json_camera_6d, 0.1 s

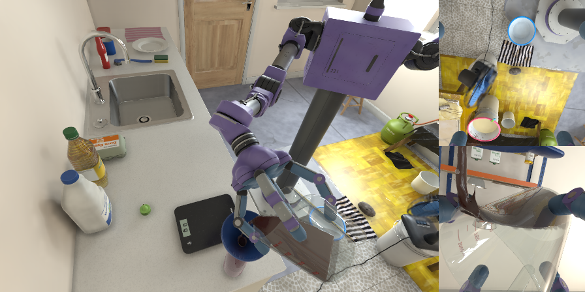R 143 157 423, 44 81 -39, 83 -53 -17, 118, tips 0 -70 178, 68 2 179, 1 68 179, -67 7 178. L 868 -140 732, -7 68 73, -95 -26 15, 195, tips 0 110 179, 110 0 179, 0 -110 179, -110 0 179. Camera 1677, 7 -68 -73
{"right": {"position": [0.143, 0.157, 0.423], "rotation": [0.349, 0.249, 0.904, 0.830, -0.530, -0.174], "gripper": 0.118, "thumb": [0.000, -0.070, 0.178], "index": [0.068, 0.002, 0.179], "middle": [0.001, 0.068, 0.179], "ring": [-0.067, 0.007, 0.178]}, "left": {"position": [0.868, -0.140, 0.732], "rotation": [-0.289, 0.684, -0.670, -0.955, -0.260, 0.146], "gripper": 0.195, "thumb": [0.000, 0.110, 0.179], "index": [0.110, 0.000, 0.179], "middle": [0.000, -0.110, 0.179], "ring": [-0.110, 0.000, 0.179]}}

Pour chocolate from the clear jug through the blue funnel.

{"right": {"position": [0.142, 0.156, 0.422], "rotation": [0.366, 0.255, 0.895, 0.823, -0.537, -0.184], "gripper": 0.103, "thumb": [0.001, -0.060, 0.178], "index": [0.027, 0.014, 0.167], "middle": [0.004, 0.024, 0.164], "ring": [-0.030, 0.010, 0.169]}, "left": {"position": [0.868, -0.140, 0.732], "rotation": [-0.288, 0.684, -0.670, -0.955, -0.259, 0.146], "gripper": 0.195, "thumb": [0.000, 0.110, 0.179], "index": [0.110, 0.000, 0.179], "middle": [0.000, -0.110, 0.179], "ring": [-0.110, 0.000, 0.179]}}
